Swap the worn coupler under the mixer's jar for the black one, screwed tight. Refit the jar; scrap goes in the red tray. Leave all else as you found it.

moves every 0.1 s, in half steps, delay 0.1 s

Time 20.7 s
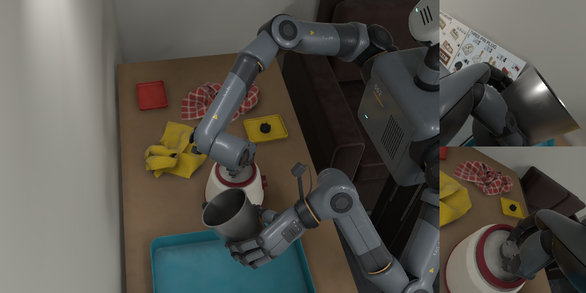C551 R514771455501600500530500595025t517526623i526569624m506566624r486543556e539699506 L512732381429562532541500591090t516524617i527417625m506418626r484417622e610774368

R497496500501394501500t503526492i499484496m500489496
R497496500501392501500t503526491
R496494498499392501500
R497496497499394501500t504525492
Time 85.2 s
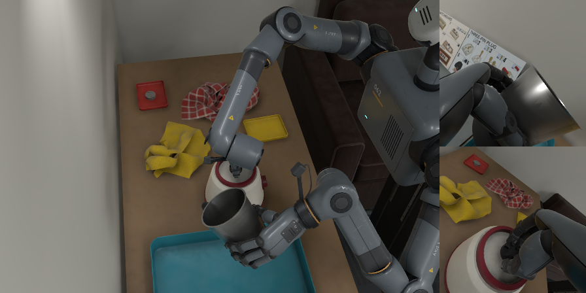C551 R513771455500600501514499599027t517524623i525567625m506567625r487542557e540694506 L512732381429562532541500591090t516524617i527417625m506418626r484417622e610774368

R501502499497606500500t502520495i499488497m500489497
R500502500497606500500t502523493i499486496m500488495
R500502500497606500500t502525493m500487495e486520538
R500502500497608500500
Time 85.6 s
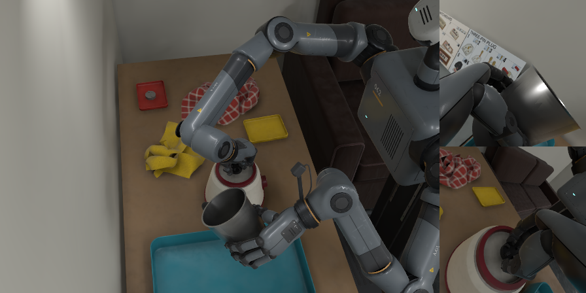C551 R513771455500600501581500559026t517524623i525567625m506567624r486543556e537702507 L512732381429562532541500591090t516524617i527417625m506418626r484417622e610774368

R500502500497608500500m500488496
R500502500497608500500
R499502501497606500500
R499502501499606501500
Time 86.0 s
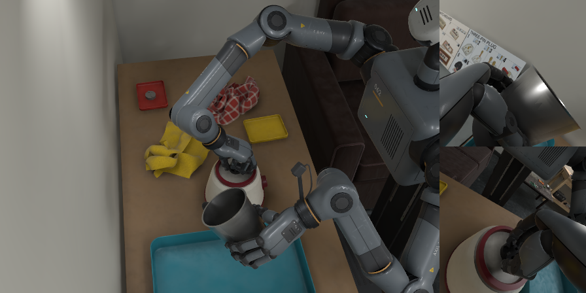C551 R513771455501600501599500483026t517524623i525567625m506567624r486543556e535703521 L512732381429562532541500591090t516524617i527417625m506418626r484417622e610774368

R499502501497606503500t502524493
R499502501497608503500
R499502501499608501500
R497502503499606501500
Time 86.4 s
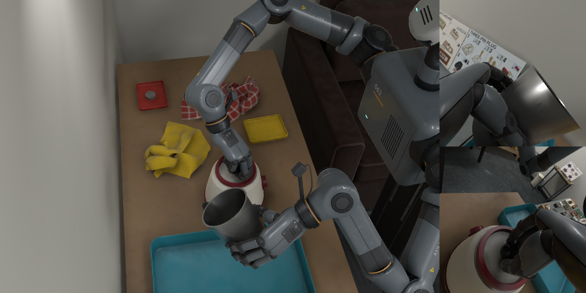C551 R514771455501600501556500417026t516524623i525567625m506567624r486543556e539700541 L512732381429562532541500591090t516524617i527417625m506418626r484417622e610774368

R498502504497600503500
R500500503497562503500
R500500503499522501500
Rt503523494i499488497m500489496
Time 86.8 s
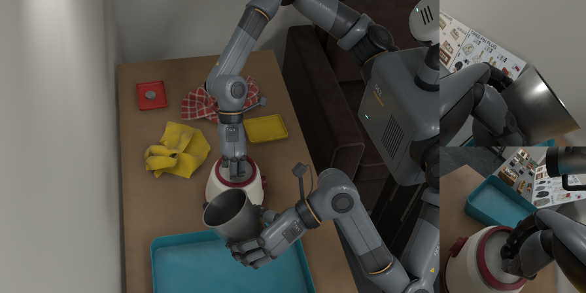C551 R514771455501600500502500400026t516524623i525567625m506567625r486543556e546692552 L512732381429562532541500591090t516524617i527417625m506418626r484417622e610774368

hold
Rt502517496i499491498m500492497
Rt500506499i500497499m500497499
Rt500499500i500501500m500501500
Rt500499500m500501500
R499502501t500498500i500501500m500501500
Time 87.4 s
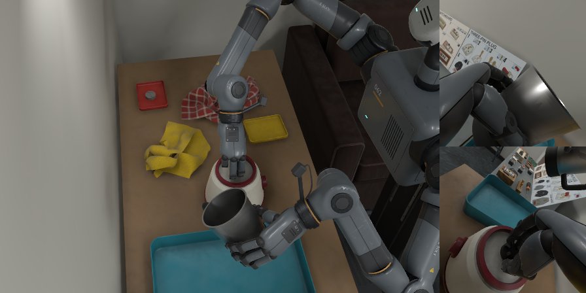C551 R514771455500600500502500400029t516523624i525569625m506568625r486543556e546691552 L512732381429562532541500591090t516524617i527417625m506418626r484417622e610774368

Rt500498500i500502500m500502500
R499500501500492500500t500495500i501505500m500506500r500499502
R501500501501456501500t500492500i501511500m500511500r500499505
R501502501501416501500m500508500r500498507
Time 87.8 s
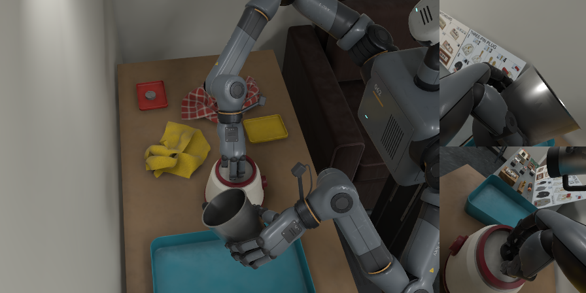C551 R513771455500600500508500400037t516519624i526573625m506573625r487542557e546692552 L512732381429562532541500591090t516524617i527417625m506418626r484417622e610774368

R501502499501398499500t501496500i500505500r500498506
R500500497501394499500t501499500r500499505e462532423
R503500497501392499500i500499500
R504498499503392500500r500500502
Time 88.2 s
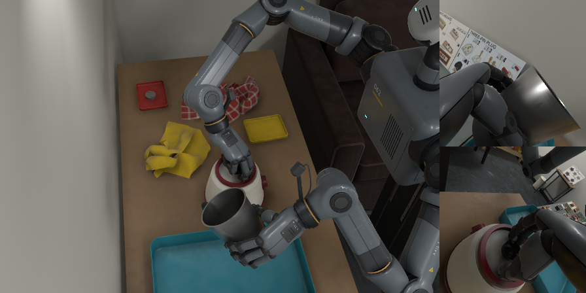C551 R513771455500600500574500433049t517514624i527580625m506579625r487540565e538701542 L511732381429562532541500591090t516524617i527417625m506418626r484417622e610774368

R504498499503392500500
R501498499503392500500r500500501
R501500499503394500500
R503498497501394501500e509492420
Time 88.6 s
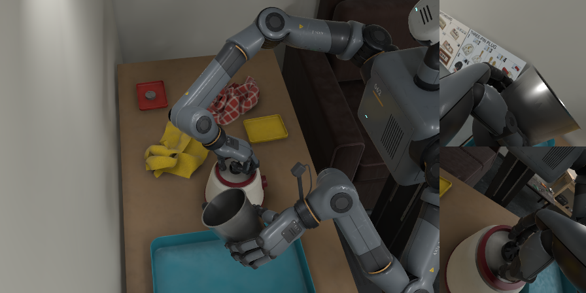C551 R513771455501600499600499507049t517514624i527580625m506579625r487540566e535705522 L512733381429562532541500591090t516524617i527417625m506418626r484417622e610774368

R503498500503392503500
R503496500503392503500
R501496499503392503500
R500498500503392503500
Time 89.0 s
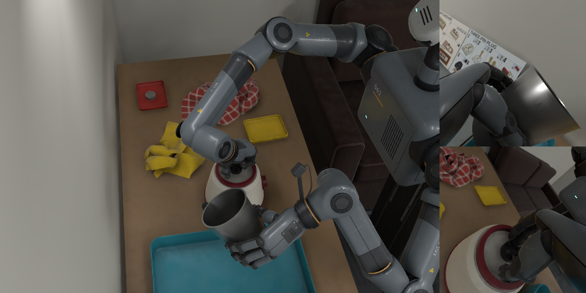C551 R513771455501600499565500576049t517514624i527580625m506579625r487540566e537703508 L512732381429562532541500591090t516524617i527417625m506418626r484417622e610774368

R500498500503392503500e519452491
R501498501501392501500
R501496501501392501500
R501496501501394501500
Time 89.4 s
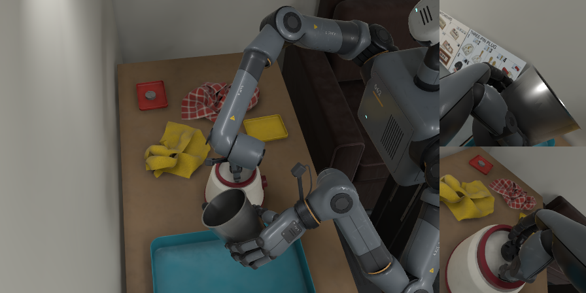C551 R513771455501600500490500599049t517514624i527580625m506579625r487540566e540694507 L512733381429562532541500591090t516524617i527417625m506418626r484417622e610774368

R500498500501394501500
R500498500501394501500e514458556
R501498501500394500500
R501498501500394500500
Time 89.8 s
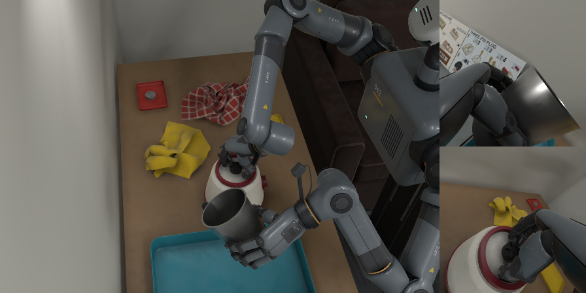C551 R513771455500600500421500562049t517514624i527580625m506579625r487540566e543685516 L512732381429562533541500591090t516524617i527417625m506418626r484417622e610774368

R501498501500394500500
R500498503500394500500
R500500503500396500500e516510598
R500500503500402500500
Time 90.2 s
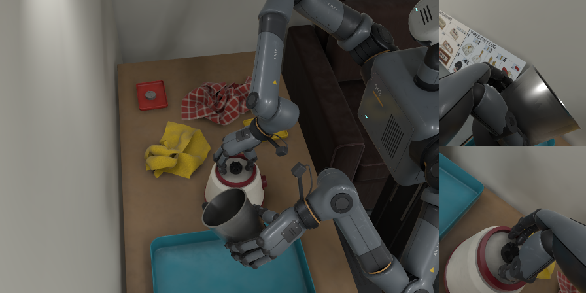C551 R513771455500600501401501486049t517514624i527580625m506579625r487540566e545682535 L512732381429562533541500591090t516524617i527417625m506418626r484417622e610774368

R500498503499438501500
hold
hold
hold
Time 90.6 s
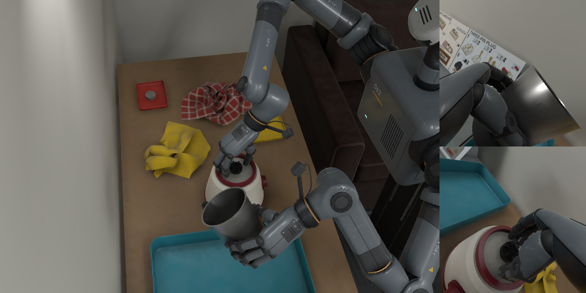C551 R513771455499600500413500451049t517514624i527580625m506579625r487540566e547685547 L512732381429562532541500591090t516524617i527417625m506418626r484417622e610774368

hold
Rt500503500i500497500m500497500
Rt500509500i499491500m500491500
Rt500512500i499487500m500487500
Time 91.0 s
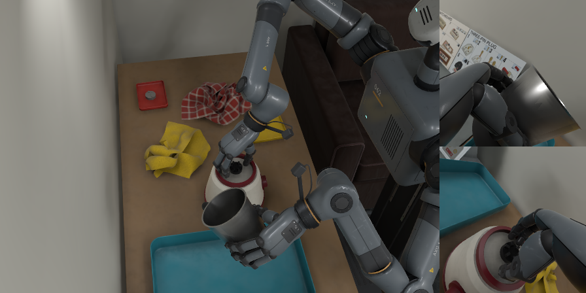C551 R513771455500600500413500451046t517515624i526578625m506578625r487540566e547685547 L512732381429562532541500591090t516524617i527417625m506418626r484417622e610774368

Rt500511500i499491500m500492500
Rt500500499i499493500m500494500
R500500500500506500500t501509498i500495498m500496498r500500499
R501500499499544499500t502524493i499487496m500489495r500500497
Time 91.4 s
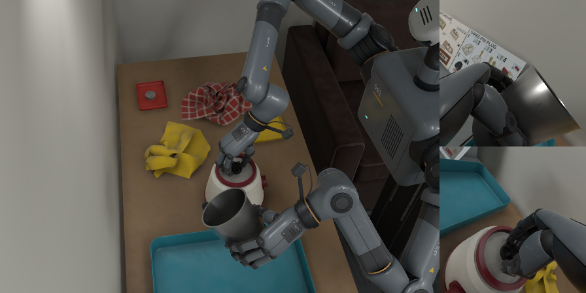C551 R513771455500600500412500452030t517522624i525568626m506567625r487540566e547685547 L512732381429562532541500591090t516524617i527417625m506418626r484417622e610774368

R503500500499584499500t504537486i499482493m500484492e489476425
R501498499500604500500t505537486i499481494r500500497
R501498499500608500500t506537485i498480493m500483493r500500497
R501498499500608500500t507536486r500500497
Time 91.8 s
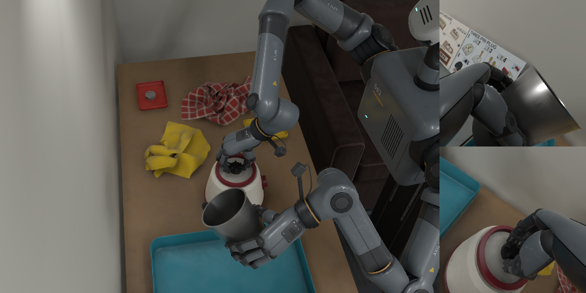C551 R513771455500600500401501511025t515525623i525567624m506566624r487540563e545682535 L512732381429562532541500591090t516524617i527417625m506418626r484417622e610774368

R501498499500608500500t507533488i499482494m500485494r500500497e491512406
R501498499500608500500t506530490i499483495m500487495r500500497
R501498499500608500500t506527491i499485496m500489496
R501498499499608499500t505524493i499487497r500501498
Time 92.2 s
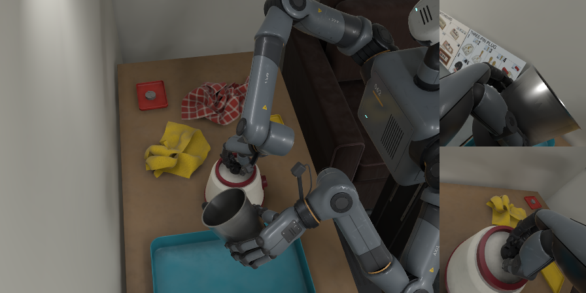C551 R513771455499600500438500579025t515525623i525567625m506566624r487540559e543685516 L512732381429562532541500591090t516524617i527417625m506418626r484417622e610774368

R501500499499608499500t505522494m500490497
R501500499499608499500t504520495i499487497m500491497r500501499
R501500499499608499500t504519495i499488497r500501499e488544481
R500500500497608500500t503518495m500492497r500501499
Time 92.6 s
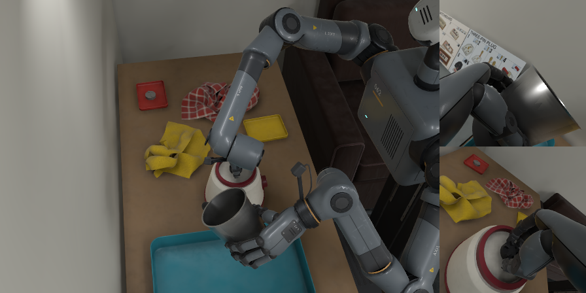C551 R513771455500600501514499599026t517525623i525568625m506566624r487541558e540695506 L512732381429562532541500591090t516524617i527417625m506418626r484417622e610774368

R500500500497606500500r500501499
R500502500497606500500r500501499
R500502500497606500500
R499502501497608500500t503521494i499487496m500492497e489512558
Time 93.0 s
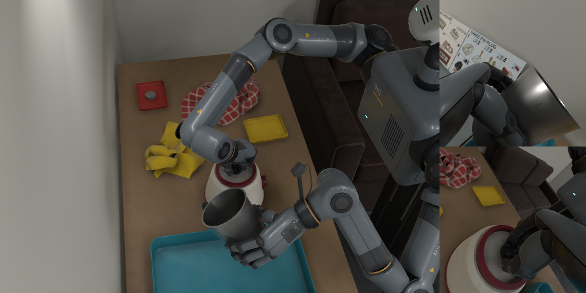C551 R513771455500600501581500559026t517524623i525568625m506566624r486543556e537703508 L512732381429562532541500591090t516524617i527417625m506418626r484417622e610774368

R500502503497608500500t503522494i499486496m500491497
R500502503497608500500t503523493
R500502503496606501500t503524493i499486496m500490497
R500502503497606503500
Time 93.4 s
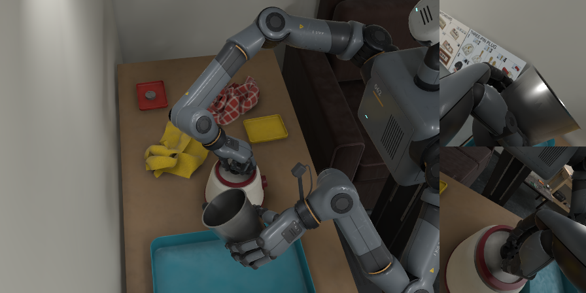C551 R513771455501600501599499483025t517524623i525568625m506565624r486543556e535705522 L512733381429562532541500591090t516524617i527417625m506418626r484417622e610774368

R500502503499608501500
R500502503499608501500e529472591
R500502503499606501500
R500500503497606503500t504523494i499487497m500492497
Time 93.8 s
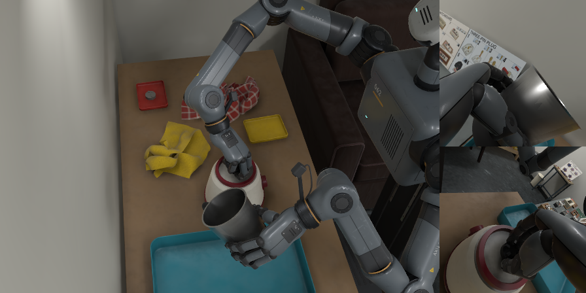C551 R513771455501600501556500417025t516524623i525567625m506565624r486543556e538701542 L512732381429562533541500591090t516524617i527417625m506418626r484417622e610774368

R500500503497598503500
R500500503497562503500t503522494
R501500501499522501500t503521494
Rt503519494i499488496m500492497
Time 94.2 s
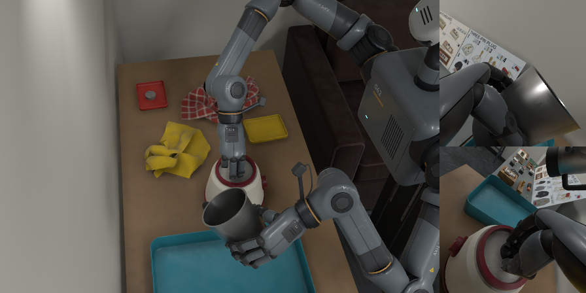C551 R513771455500600499502499400025t517525624i525568625m506566624r486543556e546693553 L512732381429562532541500591090t516524617i527417625m506418626r484417622e610774368

Rt503518495i499488497m500493498
Rt502514497i499491498m500495498
R501500501501500501500t501505499i500497499m500498499
Rt500499500i500501500m500501500
Rt500499500i500501500m500501500
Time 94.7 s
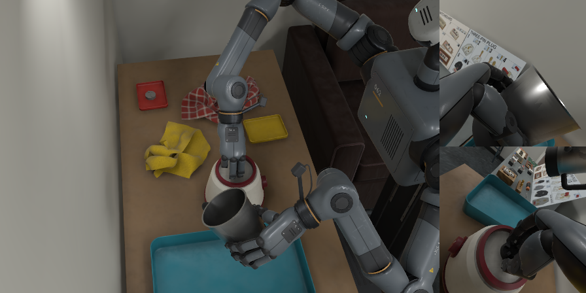C551 R513771455500600499502499400026t517524623i525568625m506566624r486543556e546693553 L512732381429562532541500591090t516524617i527417625m506418626r484417622e610774368

Rt500499500i500502500m500502500
Rt500498500i500502500m500502500
R501500501500492500500t500495500i501506500m500507500r500499502
R501500501501456501500t500491500i501509500m500512500r500499505
R500500500503416500500t500493500m500510500r500497506
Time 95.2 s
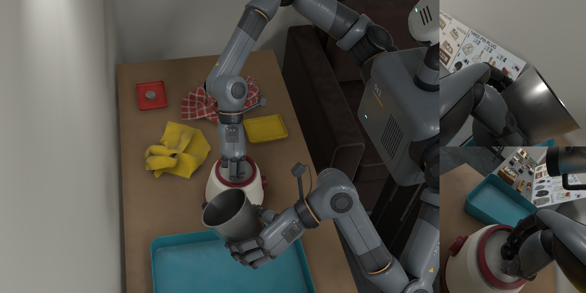C551 R513771455500600500504500400034t517521624i526572625m506570625r486543557e546693553 L512732381429562532541500591090t516524617i527417625m506418626r484417622e610774368

R500502500501398499500t500496500i500504500m500505500r500498506e461540441
R500502497501394499500r500499505
R503500497501392499500r500500504
R504500499501392499500
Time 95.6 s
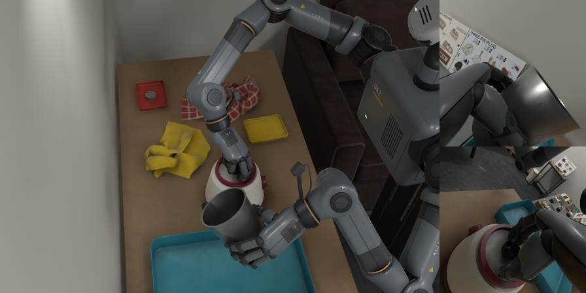C551 R513771455500600500567500426049t517514624i526579625m506579625r487540564e538701542 L511732381429562532541500591090t516524617i527417625m506418626r484417622e610774368

R503500500501392501500
R501500499501392501500
R501500499504392502500
R503500500504392502500e509490417
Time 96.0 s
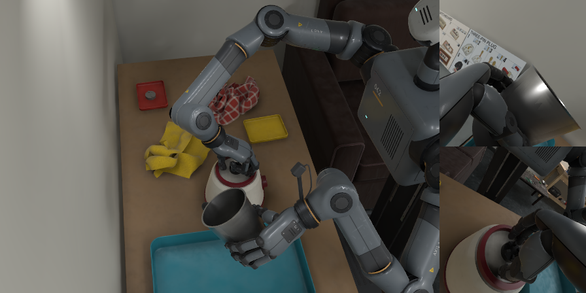C551 R513771455500600499600500497049t517514624i527579625m506579625r487540566e534706522 L512732381429562532541500591090t516524617i527417625m506418626r484417622e610774368

R501500501503394503500i500499500
R501498501503392503500t500501500
R501498501503392503500
R500498500503392503500
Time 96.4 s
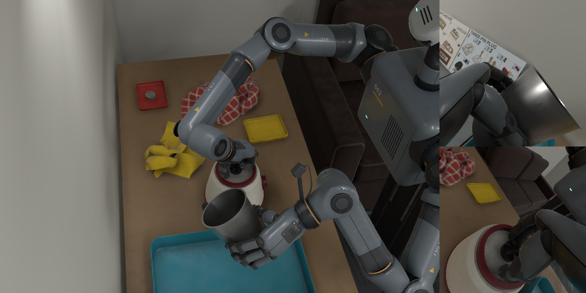C551 R513771455501600499572500570048t517514624i526579625m506579625r487540566e537703508 L512733381429562532541500591090t516524617i527417625m506418626r484417622e610774368

R500498500501392501500
R500498500501392501500e518448505
R501498501501394501500
R501496501501394501500
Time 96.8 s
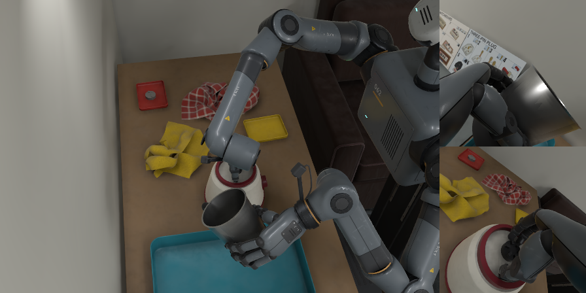C551 R513772455501600499500501600048t517514624i526579625m506579625r487540566e540694507 L512733381429562532541500591090t516524617i527417625m506418626r484417622e610774368

R500496500501394501500
R500498500501394501500
R501498501500394500500
R501498501500394500500e513476581
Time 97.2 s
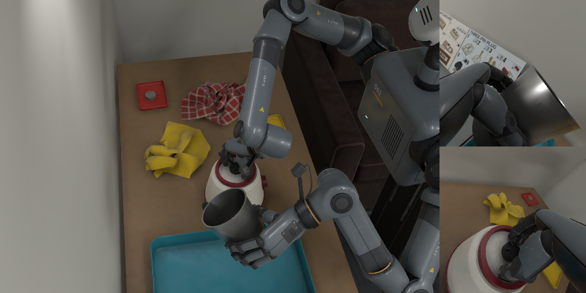C551 R513771455500600500428500569048t517514624i526579625m506579625r487540566e542685516 L512732381429562533541500591090t516524617i527417625m506418626r484417622e610774368

R501498501500394500500
R501498501500394500500
R500500503500394500500
R498500504499402501500e515520591
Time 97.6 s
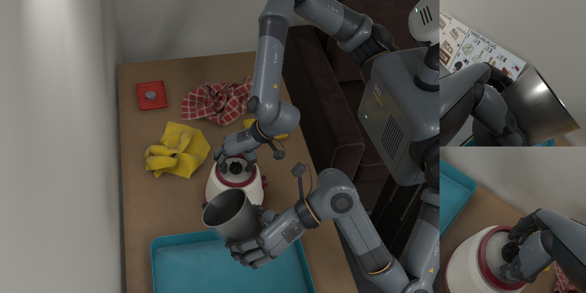C551 R513771455501600501400501496048t517514624i526579625m506579625r487540566e545683535 L512732381429562533541500591090t516524617i527417625m506418626r484417622e610774368

R498500504499440501500
hold
R501500499499498499500
hold
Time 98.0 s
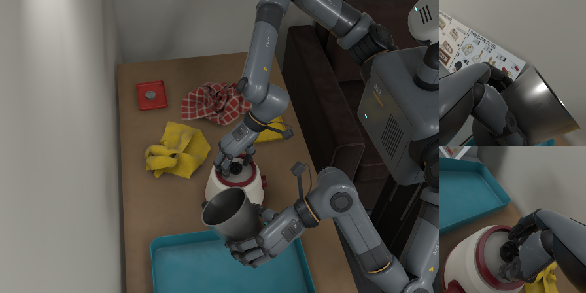C551 R513771455499600500413500451048t517514624i526579625m506579625r487540566e547686547 L512732381429562532541500591090t516524617i527417625m506418626r484417622e610774368

hold
hold
hold
Rt500506500i499494500m500494500
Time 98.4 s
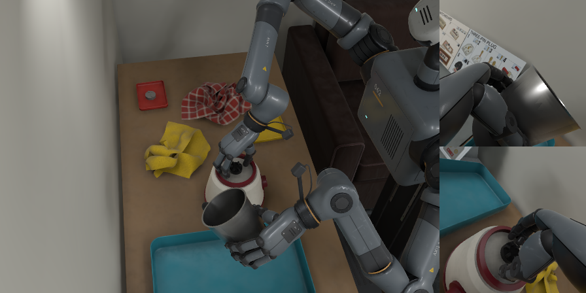C551 R513771455500600500413500451048t517514624i526579625m506579625r487540566e547686548 L512732381429562532541500591090t516524617i527417625m506418626r484417622e610774368

Rt500511500i499488500m500489500
R501498501t500512500i499488500m500488500
Rt500509500i499494500m500495500
Rt500500499
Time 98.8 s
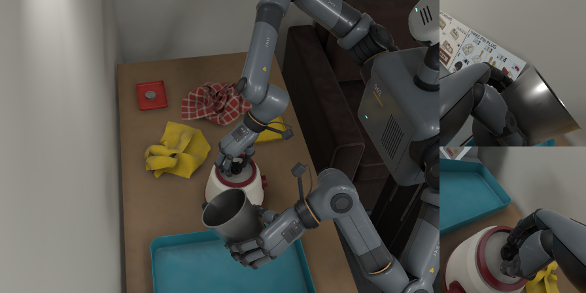C551 R513771455500600500413500451030t517522624i525569625m506569625r487540566e547686548 L512732381429562532541500591090t516524617i527417625m506418626r484417622e610774368

R500500500500508500500t501514496i499491497m500494497r500500499
R500500500501544499500t503528491i499484495m500487495r500500497
R500498500500584500500t504538485i498479493m500482492
R500498500500604500500t505538485i498480493r500500497e487480405
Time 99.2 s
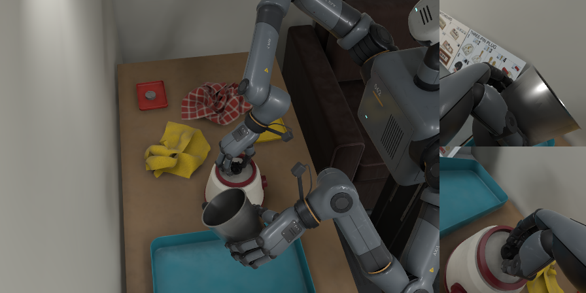C551 R513771455501600500407501463027t516524623i525567625m506567624r487540565e546685544 L512732381429562532541500591090t516524617i527417625m506418626r484417622e610774368

R500498500500606500500t505538484i498479492m500482492r500500497
R500498500500606500500t506536486i498480493m500483493
R501498501499608501500t505532488i499482494m500484494r500500497
R503498500500608500500t505529490i499484495m500486495r500500497e492522419
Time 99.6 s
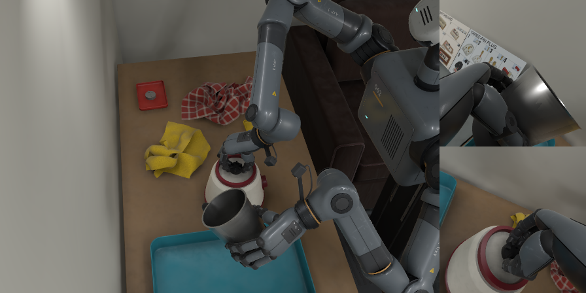C551 R513771455501600500408501540025t515525623i525566624m506567624r487540561e543683525 L512732381429562532541500591090t516524617i527417625m506418626r484417622e610774368

R503500500500606500500t504526492i499486496m500488496
R503500500500606500500t504523493i499487496m500489496r500501498
R504500502499606499500t504521494i499488496m500490496
R504500502497606500500t504519495i499488497m500490497r500501499
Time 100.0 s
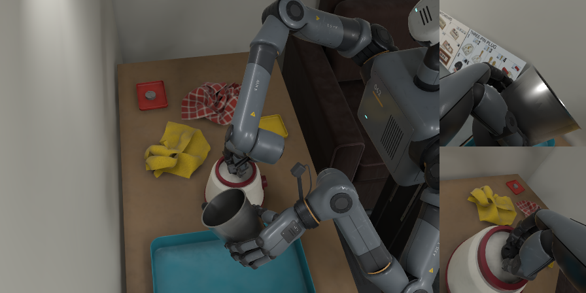C551 R513771455500600500465500594026t516525623i525567625m506567624r487540558e541690510 L512733381429562532541500591090t516524617i527417625m506418626r484417622e610774368

R504500502499606501500t503519495r500501499e494530476
R503500500499606499500t502521495i499487497r500501499
R503500500497606500500t502522494r500501499e487530507
R503502500497606500500
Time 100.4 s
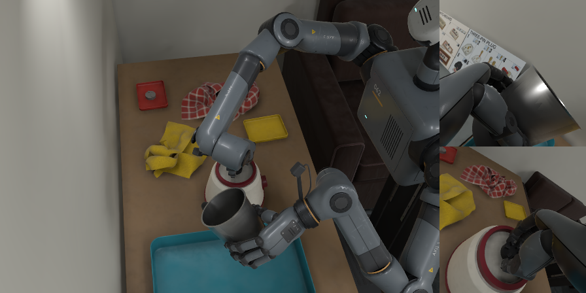C551 R513771455500600501543500590026t517524623i525567625m506567624r487542557e539698505 L512732381429562532541500591090t516524617i527417625m506418626r484417622e610774368

R503502500497606500500
R501502499497606500500t501520495i499488497m500491497r500501500
R501502499499606501500
R500502500499608501500
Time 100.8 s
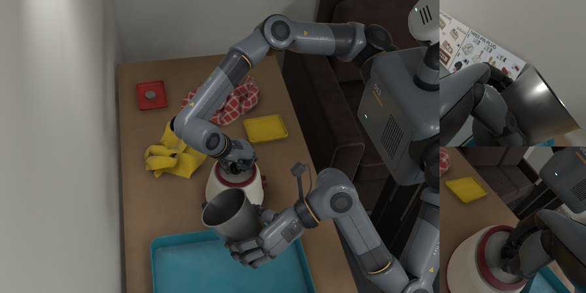C551 R513771455500600500595500533026t517524624i525567625m506567624r486543556e536704513 L512732381429562532541500591090t516524617i527417625m506418626r484417622e610774368

R500502500497608500500
R500502500497606500500t502519495i499489497m500492497
R497502500497606500500
R497502500497608503500i499490497m500493497e529470591
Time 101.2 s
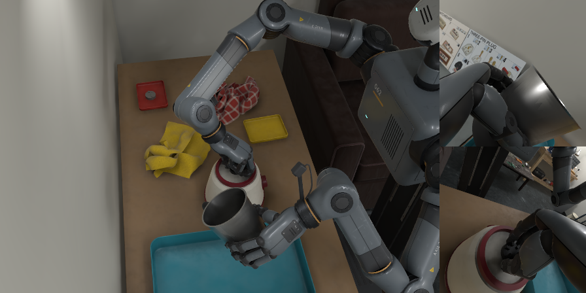C551 R514771455500600501589500455026t516524624i525566625m506567624r486543556e536703532 L512732381429562532541500591090t516524617i527417625m506418626r484417622e610774368

R499502501497608503500
R499502501497606503500
R496500501499598501500t502522494i499488497m500491497
R497500503499562501500t502524493i499487496m500490497
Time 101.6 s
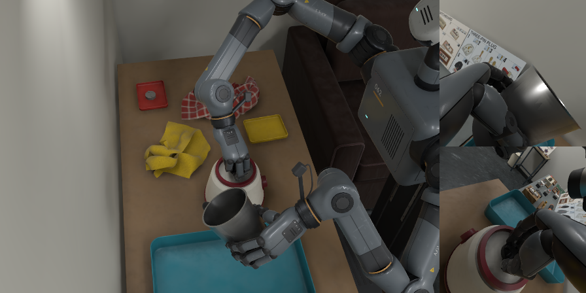C551 R514771455501600501530501404026t516524624i525567625m506567624r486543556e543696549 L512732381429562532541500591090t516524617i527417625m506418626r484417622e610774368

Rt503525493i499486496
R497500500499504501500t503524493m500489496
hold
hold
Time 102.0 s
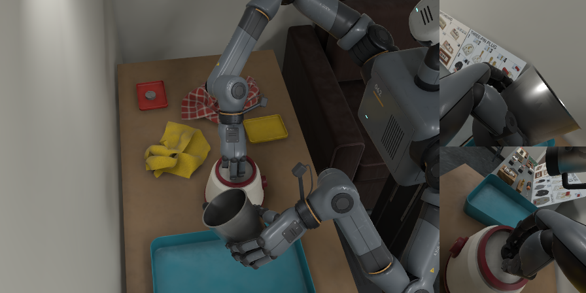C551 R514771455501600500501500400026t516524624i525566625m506567624r486543556e546691552 L512732381429562532541500591090t516524617i527417625m506418626r484417622e610774368

R500500500500500500500t503523493i499487496m500490496
hold
hold
hold
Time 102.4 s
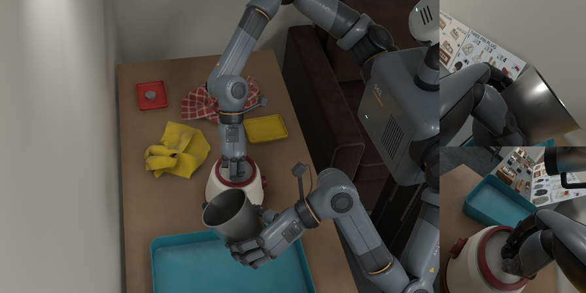C551 R514771455502600500501500400026t516524623i525566625m506567624r486543556e546691552 L512732381429562532541500591090t516524617i527417625m506418626r484417622e610774368

R500500500500500500500
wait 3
Rt503522494i499488497m500491497
R499500501501498501500t501511498i500494499m500496499
R497500503501496504500t500499500i500501500m500500501
Rm500501500
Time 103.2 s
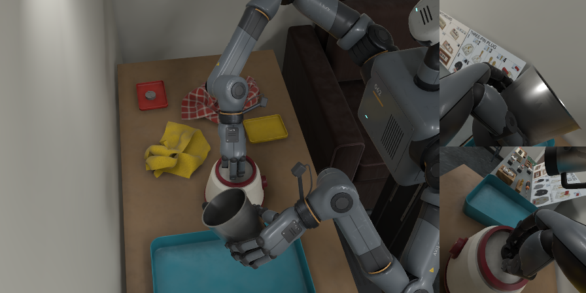C551 R514771455501600500501500400026t516524623i525567625m506567624r486543556e546691552 L512732381429562532541500591090t516524617i527417625m506418626r484417622e610774368

Rt500499500i500501500m500501500
Rt500498500i500501500m500502499
R499502501500494500500t500497500i500503500m500503500
R500502500501458499500t500491500i501510500m500509500r500498504
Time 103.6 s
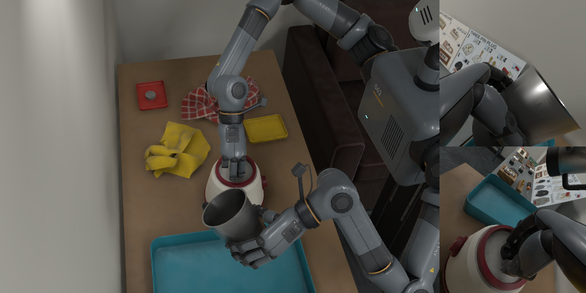C551 R513771455500600500503500400031t517521624i526569625m506569625r486543556e546691552 L512732381429562532541500591090t516524617i527417625m506418626r484417622e610774368

R500500500501418499500t500493500i501512499m500509500r500499505
R500502500501398499500t500496500i501508499r500499505
R501502499501394499500r500499505
R504500499501392499500i500499500r500499505
